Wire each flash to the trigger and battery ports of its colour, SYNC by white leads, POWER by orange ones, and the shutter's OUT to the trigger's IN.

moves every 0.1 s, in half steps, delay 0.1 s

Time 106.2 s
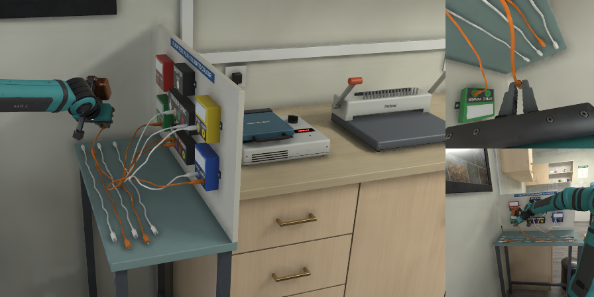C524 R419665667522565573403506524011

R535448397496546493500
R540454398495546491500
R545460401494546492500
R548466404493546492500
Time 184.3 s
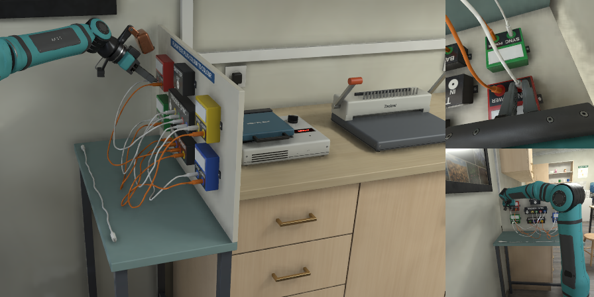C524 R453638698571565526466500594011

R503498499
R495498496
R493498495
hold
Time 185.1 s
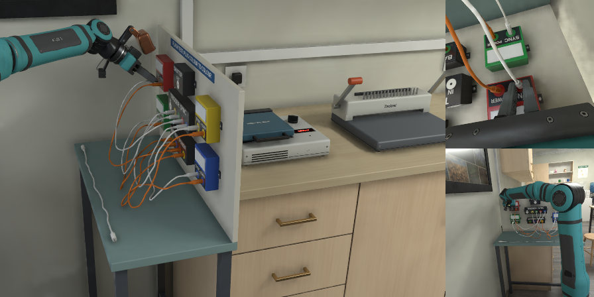C524 R453638698572564527466500594021

R495494496500500500500
R472472488500498500500
R450448480500492500506
R439446475500480500500
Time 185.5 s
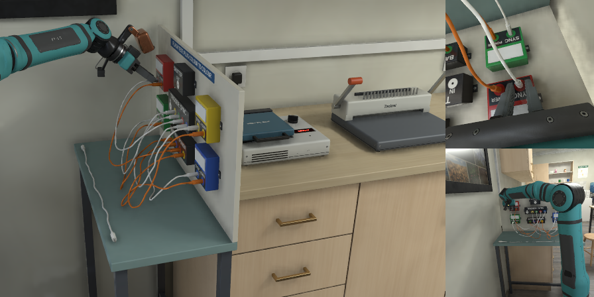C524 R450635697572564527465500594027

R444464478500466500500
R451486481500458500500
R455498482502456501500
R452510479502456501500
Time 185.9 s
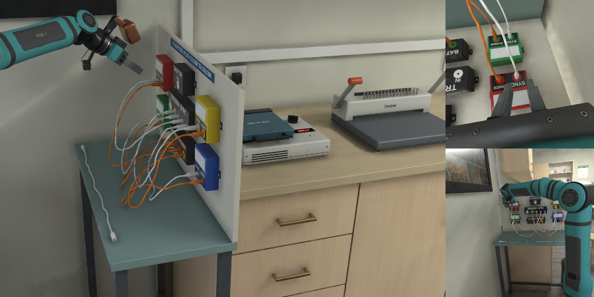C524 R441629694566564539449500586026

R450518477502456501500
R445528476500456500500
R443536476500456500500
R440546476500456500500
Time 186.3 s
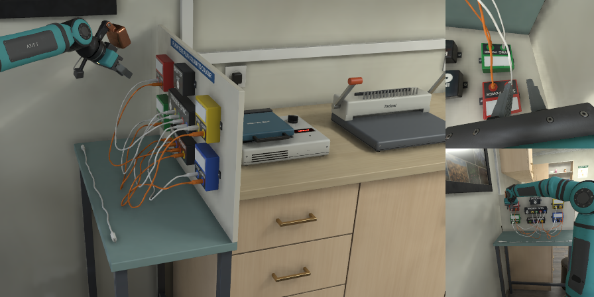C524 R430634690550564558424500565026

R437552476501456502500
R435562476501456502500
R433570477500456500500
R434578479500454500500
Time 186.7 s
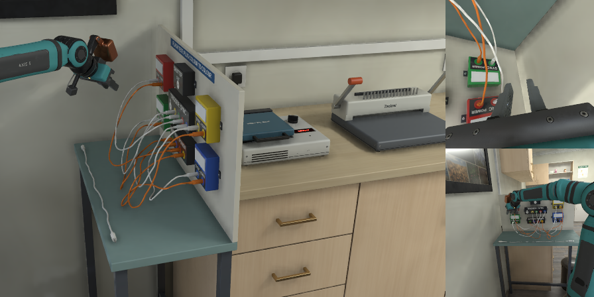C524 R418645685532564570409500541026

R432584482500454500500
R435590487498454501500
R437592493498456500500
R439596500500456502500
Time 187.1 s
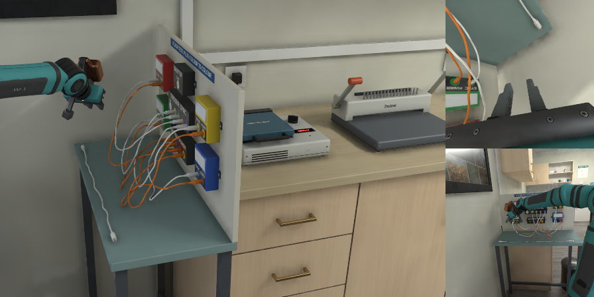C524 R406661682510564576401501513026

R442598505500456502500
R450598515500462500500
R463592522500472500500
R478562518500484500500
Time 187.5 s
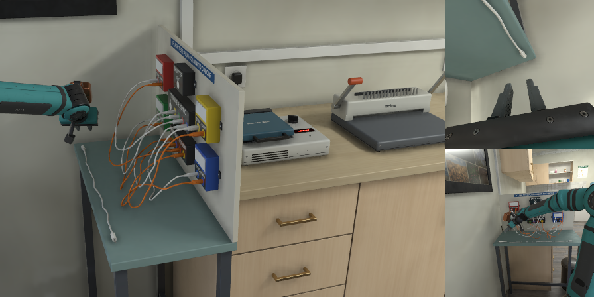C524 R397678684492564577401500490026

R489526506
R496502499
hold
hold
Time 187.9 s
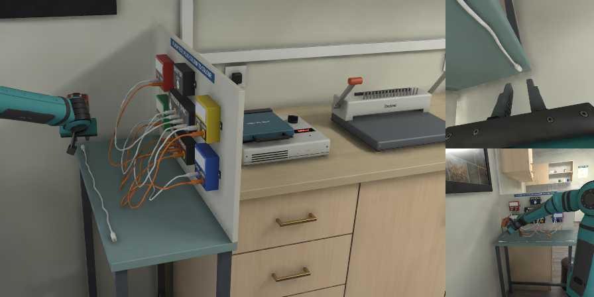C524 R394686686487564576402501483026

hold
hold
R497516520500500500497
R493534541
R491548553
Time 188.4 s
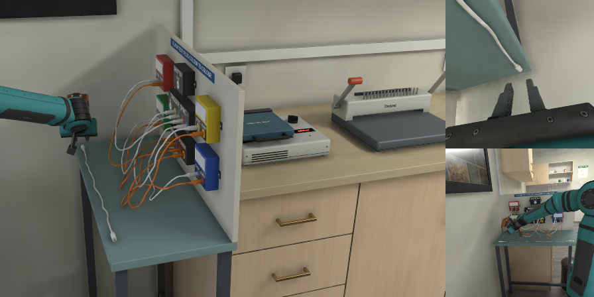C524 R394688688487564576402500483023

R492548545
R495540526500500500500
R496532509
R498518500
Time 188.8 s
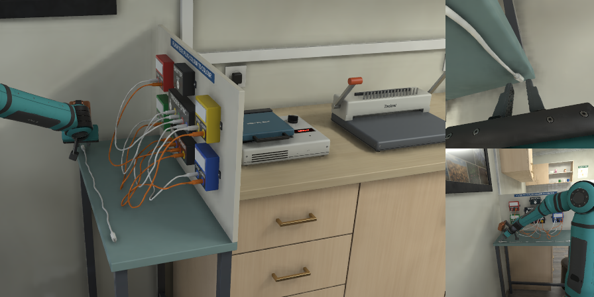C524 R393696696487564575402500483023

hold
R500500498
hold
R500498498500500500476
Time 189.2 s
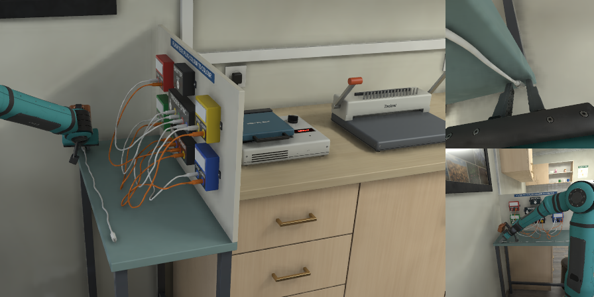C524 R393699696487564576402500483024

hold
hold
hold
R499486494
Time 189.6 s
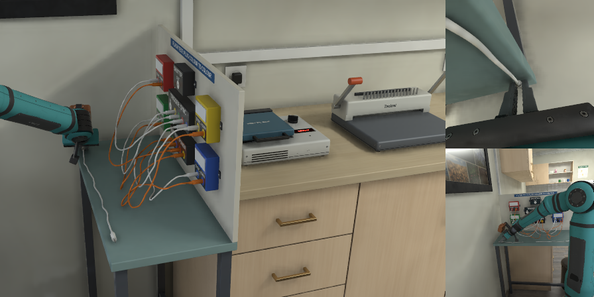C524 R393699696487564575402500483010

R500462486
R504440466
R510432443
R511444441
